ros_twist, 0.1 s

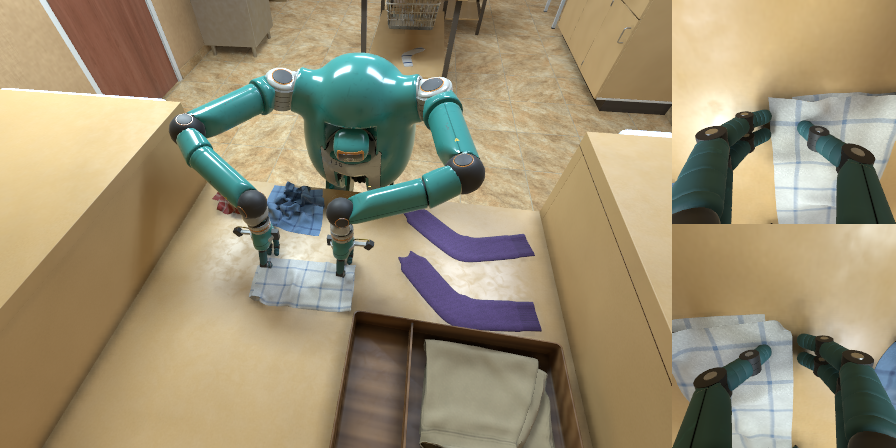R 484 -179 17, 0 1 -100, -99 -11 0, 28, tips 0 -23 145, 12 22 146, -12 22 147. L 473 44 17, 0 0 -100, 100 0 0, 28, tips 0 24 146, 12 -22 146, -12 -22 146. Base. Camera 1015 179 878, -62 -17 -77, -21 98 -5

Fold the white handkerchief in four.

right_twist: {linear: {x: 0.000, y: 0.000, z: 0.000}, angular: {x: 0.00, y: 0.00, z: 0.00}}
right_gripper: {position: 0.023}
right_thumb: {thumb_x: 0.000, thumb_y: 0.021, thumb_z: -0.020}
right_index: {index_x: 0.000, index_y: 0.000, index_z: -0.020}
right_middle: {middle_x: 0.000, middle_y: -0.010, middle_z: -0.010}
left_twist: {linear: {x: 0.000, y: 0.000, z: 0.000}, angular: {x: 0.00, y: 0.00, z: 0.00}}
left_gripper: {position: 0.022}
left_thumb: {thumb_x: 0.000, thumb_y: -0.070, thumb_z: -0.020}
left_index: {index_x: 0.000, index_y: 0.052, index_z: -0.016}
left_middle: {middle_x: 0.000, middle_y: 0.047, middle_z: -0.010}
cmd_vel: {linear: {x: 0.000, y: 0.000}, angular: {z: 0.00}}
